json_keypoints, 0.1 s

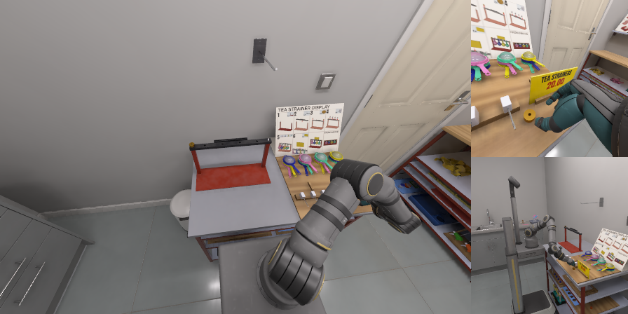R 287 -450 886, 45 29 -85, 53 -85 0, 18, tips 13 18 105, 13 61 105, 5 36 63. Base. Head -8 47. Camera 18 146 1553, 68 -9 -73, -14 -99 0
{"arm": {"points": [233.6, -484.1, 987.7, 277.2, -433.5, 886.1, 297.7, -466.1, 886.0], "thumb": [13.1, 17.5, 104.6], "index": [12.5, 61.0, 105.1], "middle": [5.5, 36.3, 62.7]}, "base": [0.0, 0.0, 0.000], "head": [-0.139, 0.821]}

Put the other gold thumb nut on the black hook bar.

{"arm": {"points": [239.8, -479.9, 977.4, 283.4, -429.6, 875.7, 303.9, -462.3, 875.6], "thumb": [13.0, 17.5, 104.5], "index": [13.2, 61.1, 105.5], "middle": [5.4, 36.3, 63.1]}}
